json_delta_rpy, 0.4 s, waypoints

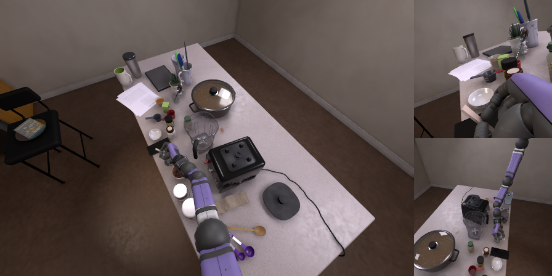R 696 88 73, 40 75 -53, 91 -41 11, 0, tips 18 38 103, 19 56 104, 7 32 73, -8 29 66, -17 31 58. Base. Camera 263 -24 841, 47 -18 -86, -36 -93 0

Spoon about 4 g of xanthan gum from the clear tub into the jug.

{"arm": {"position": {"x": -4.0, "y": -4.2, "z": -11.6}, "rotation": {"roll": -12.8, "pitch": 1.9, "yaw": 2.5}, "thumb": {"thumb_x": -0.2, "thumb_y": 1.3, "thumb_z": -0.4}, "index": {"index_x": 1.0, "index_y": -5.2, "index_z": -3.7}, "middle": {"middle_x": -0.1, "middle_y": 0.0, "middle_z": -0.1}, "ring": {"ring_x": -0.2, "ring_y": 0.0, "ring_z": -0.9}, "little": {"little_x": 0.5, "little_y": 0.0, "little_z": 0.7}}, "base": {"forward": 0.1, "left": 0.0, "turn_left": 0.0}}
